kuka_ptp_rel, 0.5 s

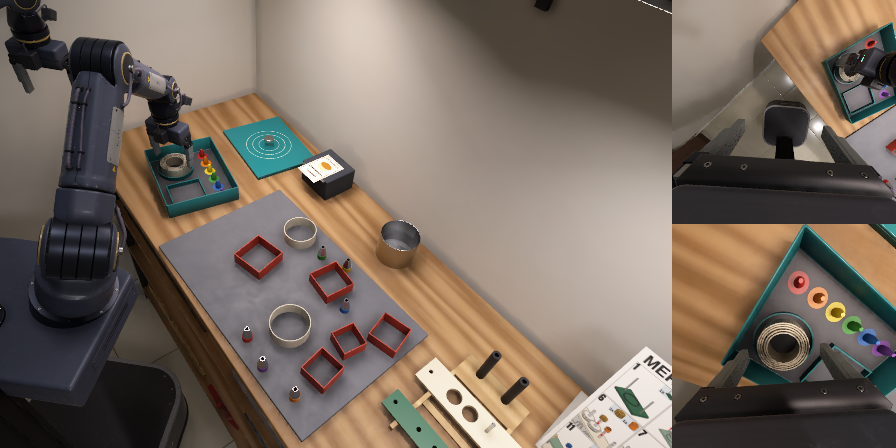R joints -20 57 -25 76 1 52 20, 576 -155 917, 1 0 -100, -26 -97 0, 101. L joints -29 30 0 79 -18 81 33, 473 58 1154, 0 0 -100, 0 -100 0, 110. Torso joints 574. Base. Camera -399 -638 1791, 68 -1 -73, 11 -99 12

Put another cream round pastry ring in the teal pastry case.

R: PTP_REL {A1 3.16, A2 -10.52, A3 -1.62, A4 7.88, A5 -2.40, A6 0.49, A7 -6.02}
L: PTP_REL {A1 0.02, A2 0.05, A3 0.00, A4 -0.07, A5 0.01, A6 0.03, A7 -0.02}
